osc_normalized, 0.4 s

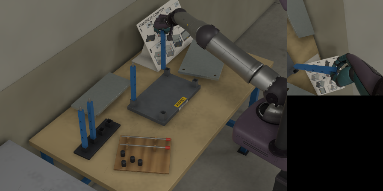R 833 -228 329, 23 -57 -79, 93 38 -1, 14, tips 18 38 122, 23 67 125, 4 66 124, -9 40 66, -21 39 60. Base. Camera -482 1318 1564, 53 -56 -63, -73 -69 0

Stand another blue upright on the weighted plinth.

[-0.010, -0.133, -0.076, 0.010, 0.007, -0.091, 1.00, 0.000, 0.000, 0.000, 0.000, 0.000, 0.000, 0.000, 0.000, 0.000, 0.000, 0.000, 0.000, 0.000, 0.000, 0.000, 0.000, 0.000, 0.000]
